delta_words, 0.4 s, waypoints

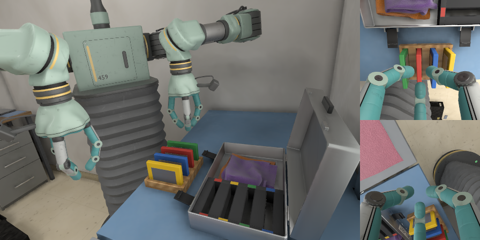R -243 227 374, 0 100 0, -13 0 99, 22, tips 0 -19 146, 16 10 147, -17 9 147. L -4 228 565, 0 100 0, 7 0 -100, 22, tips 0 19 147, 16 -10 146, -17 -9 146. Base. Camera 1204, -4 35 93, 99 11 0

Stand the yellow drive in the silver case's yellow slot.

R right 0 tipaway 0t500499500i500500500m499501500 L right 0 close 1t500501500i500500500m500500500 B495517436
